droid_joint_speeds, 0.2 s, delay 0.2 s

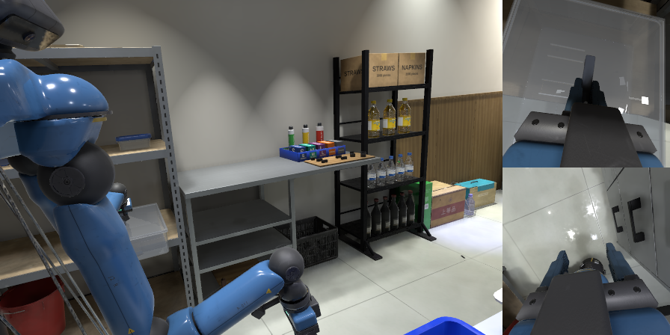R joints 30 4 113 0 -106 0, 430 -417 664, 16 -9 -98, -50 -87 0, 69. L joints 47 17 97 -15 -75 21, 435 679 720, 23 61 -75, 94 -35 0, 18. Torso joints 468. Base. Camera -46 -781 1234, 67 71 -22, 72 -69 -7

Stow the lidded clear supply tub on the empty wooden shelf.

[0.00, 0.00, 0.00, 0.00, 0.00, 0.00, 0.26, 0.15, 0.65, -1.06, 0.06, 0.43, -0.04, 1.00, 0.000, 0.000, 0.000, 0.00]
